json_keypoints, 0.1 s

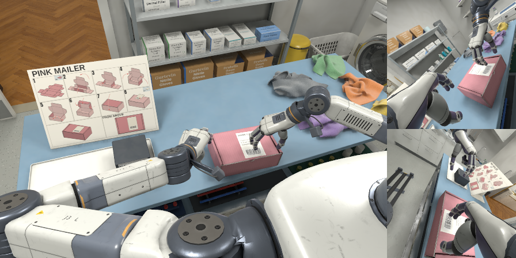R 480 -110 119, 0 0 -100, 26 97 0, 63, tips 15 8 125, 23 86 125, 6 87 126, -10 40 66, -22 39 59. L 467 120 165, 31 -21 -93, -77 51 -38, 59, tips 15 -10 125, 24 -84 125, 6 -84 125, -10 -40 66, -22 -39 59. Base. Camera -34 267 833, 66 -15 -74, -21 -98 1
{"right": {"points": [480.5, -109.0, 238.7, 469.8, -149.7, 118.9, 491.1, -69.3, 118.5], "thumb": [15.1, 8.4, 124.5], "index": [23.4, 85.8, 125.4], "middle": [6.3, 87.3, 125.7], "ring": [-9.6, 39.9, 65.8], "little": [-21.5, 39.4, 59.5]}, "left": {"points": [429.5, 145.1, 276.4, 436.7, 140.5, 150.3, 497.8, 100.2, 180.0], "thumb": [14.9, -10.0, 124.7], "index": [23.8, -83.8, 125.3], "middle": [6.3, -84.2, 125.2], "ring": [-9.8, -39.9, 65.7], "little": [-21.6, -39.1, 59.4]}, "base": [0.0, 0.0, 0.000]}

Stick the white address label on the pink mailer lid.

{"right": {"points": [471.5, -159.5, 254.5, 455.0, -196.8, 134.7, 488.0, -123.4, 134.3], "thumb": [15.2, 8.3, 124.5], "index": [23.3, 84.6, 125.5], "middle": [6.3, 85.3, 125.8], "ring": [-9.7, 39.9, 65.8], "little": [-21.4, 39.4, 59.6]}, "left": {"points": [429.1, 144.4, 276.4, 436.0, 140.2, 150.2, 497.8, 99.4, 180.2], "thumb": [14.9, -9.3, 124.7], "index": [23.7, -83.9, 125.1], "middle": [6.3, -84.5, 125.1], "ring": [-9.9, -39.8, 65.6], "little": [-21.4, -39.1, 59.5]}}
